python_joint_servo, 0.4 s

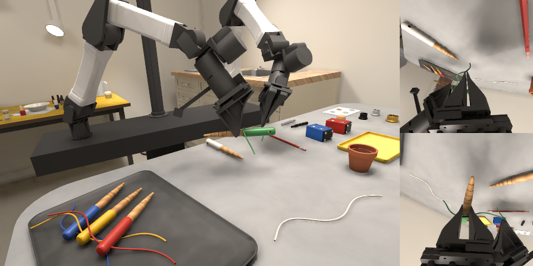R joints 45 36 76 32 90 -16, 444 70 111, 41 41 -81, -84 52 -16, 15. L joints -1 3 129 23 54 -22, 377 218 89, 36 -58 -73, 56 76 -33, 2. Camera 899 -231 312, -86 38 -34, 43 90 -6
right.servo_j([0.790, 0.632, 1.332, 0.557, 1.573, -0.275])
right.gripper.move(0.015)
left.servo_j([-0.015, 0.049, 2.247, 0.395, 0.940, -0.377])
left.gripper.move(0.002)

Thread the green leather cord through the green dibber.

right.servo_j([0.787, 0.634, 1.323, 0.564, 1.571, -0.278])
right.gripper.move(0.010)
left.servo_j([-0.018, 0.041, 2.252, 0.400, 0.938, -0.380])
